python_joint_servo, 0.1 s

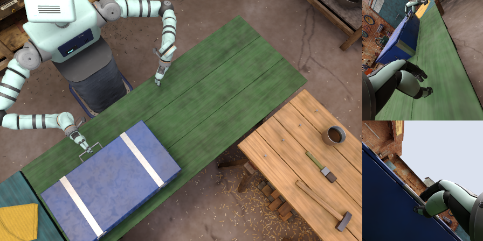R joints 62 79 -70 122 -9 -74 134, 608 -263 133, 82 1 -57, 57 0 82, 11, tips 13 26 104, 17 51 106, 6 47 104. L joints 40 71 -21 113 111 -78 2, 492 249 73, 0 0 -100, -51 86 0, 24, tips 13 -21 104, 18 -58 106, 3 -58 105. Torso joints 157. Base. Camera 1085 -112 1470, -23 21 -95, 63 78 2
right.servo_j([1.083, 1.372, -1.224, 2.134, -0.160, -1.292, 2.333])
right.gripper.move(0.011)
right.move_thumb(0.013, 0.026, 0.104)
right.move_index(0.017, 0.051, 0.106)
right.move_middle(0.006, 0.047, 0.104)
left.servo_j([0.704, 1.245, -0.360, 1.980, 1.939, -1.353, 0.034])
left.gripper.move(0.024)
left.move_thumb(0.013, -0.021, 0.104)
left.move_index(0.018, -0.058, 0.106)
left.move_middle(0.003, -0.058, 0.105)
torso.move(0.157)
base.move(0.000, 0.000, 0.000)

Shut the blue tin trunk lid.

right.servo_j([1.084, 1.371, -1.226, 2.132, -0.160, -1.291, 2.333])
right.gripper.move(0.041)
right.move_thumb(0.013, 0.011, 0.104)
right.move_index(0.017, 0.067, 0.105)
right.move_middle(0.004, 0.064, 0.105)
left.servo_j([0.705, 1.245, -0.361, 1.978, 1.939, -1.354, 0.033])
